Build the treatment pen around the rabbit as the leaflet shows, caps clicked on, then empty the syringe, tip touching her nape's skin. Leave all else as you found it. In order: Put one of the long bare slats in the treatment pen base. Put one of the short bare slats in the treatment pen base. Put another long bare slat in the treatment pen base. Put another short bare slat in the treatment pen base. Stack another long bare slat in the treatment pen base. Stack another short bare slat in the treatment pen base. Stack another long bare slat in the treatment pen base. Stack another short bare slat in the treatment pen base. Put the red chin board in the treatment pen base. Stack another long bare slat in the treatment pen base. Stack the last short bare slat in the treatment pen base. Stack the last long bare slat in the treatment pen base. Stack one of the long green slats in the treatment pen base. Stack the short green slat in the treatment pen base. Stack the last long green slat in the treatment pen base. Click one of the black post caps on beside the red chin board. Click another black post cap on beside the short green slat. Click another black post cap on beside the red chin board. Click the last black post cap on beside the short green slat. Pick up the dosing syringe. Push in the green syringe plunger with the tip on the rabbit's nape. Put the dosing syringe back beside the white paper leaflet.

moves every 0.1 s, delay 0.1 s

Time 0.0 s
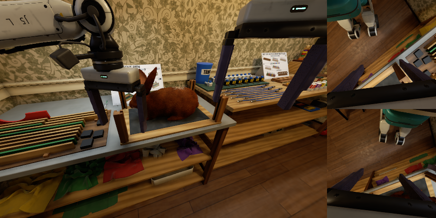C531 R548532303500600500403500525128e582480238 L467559313500600500403500525128e398504285 E514531

hold
R500498500 L500498500
R500494500e500494500 L500494500e500494500
R500488500e500486500 L500488500e500487500
R500482500e500481500 L500482500e500481500
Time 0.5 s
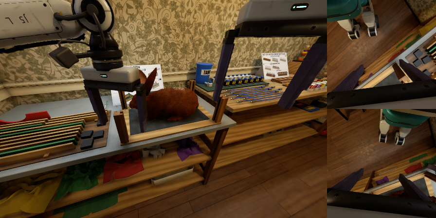C531 R548532303500600500403500525128e582481238 L467558313500600500403500525128e398505285 E514531

R500477500e500480500 L500477500e500479500
R500474500e499479500 L500474500e501478500
R500476500e499479500 L500476500e501478500
R500478500e500479500 L500479500e500479500
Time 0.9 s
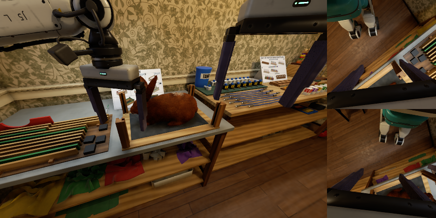C531 R548531303500600500403500525128e582481238 L467557313500600500403500525128e398505285 E514531

R500480500e500479500 L500480500e500479500
R500480500e500479500 L500480500e500480500
R500480500e500480500 L500480500e500480500
R500479500e500480500 L500480500e500480500
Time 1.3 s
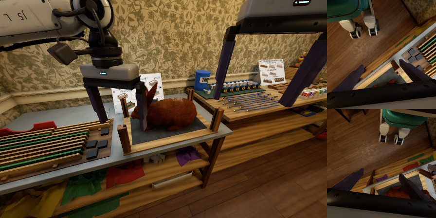C531 R548531303500600500403500525128e582481238 L467557313500600500403500525128e399504285 E514531

R500480500e500480500 L500480500e500480500
R500481500e500480500 L500480500e500480500
R500481500e500480500 L500480500e500480500
R500480500e500480500 L500481500e500480500
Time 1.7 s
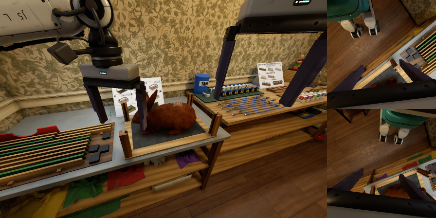C531 R548531303500600500403500525128e582481238 L467557313500600500403500525128e399504285 E514531

R500481500e500480500 L500481500e500480500
R500481500e501480500 L500481500e500481500
R500484500e502480500 L500484500e499481500
R500489500e502484500 L500490500e499485500
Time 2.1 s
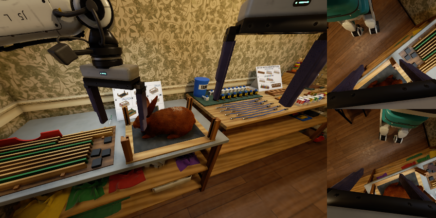C531 R548531303500600500403500525128e582481238 L467557313500600500403500525128e399504285 E514531

Re501492500 L500496500
hold
hold
hold
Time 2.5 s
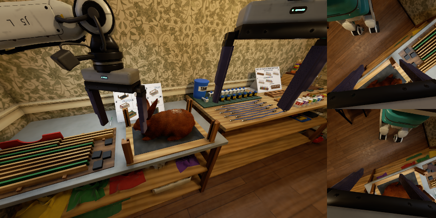C531 R548533303500600500403500525128e583480238 L467559313500600500403500525128e398504285 E514531

hold
L500499500
B500500504
B500500513
B500500523
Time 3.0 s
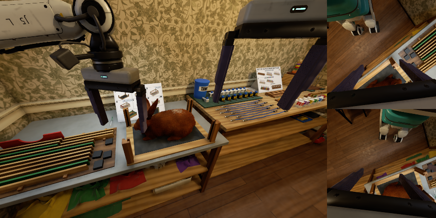C531 R548532303500600500403500525128e582480238 L467559313500600500403500525128e398504285 E514531

L499500500 B500500532
R499499501 L499500500 B500500540
B500500549
R499500500 L499500500 B500500557
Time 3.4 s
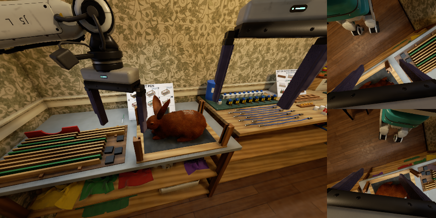C531 R547532303500600500403500525128e583480236 L467559313500600500403500525128e400504287 E514531

B500500563
B500500568
B500500572
B500500576
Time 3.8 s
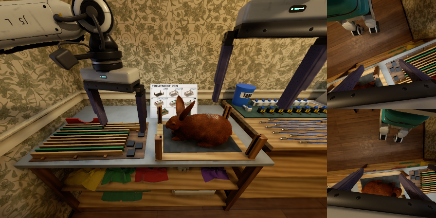C531 R547532303500600500403500525128e582480238 L467559313500600500403500525128e398504285 E514531

R499500500 B500500578
B500500579
B500500578
B500500577
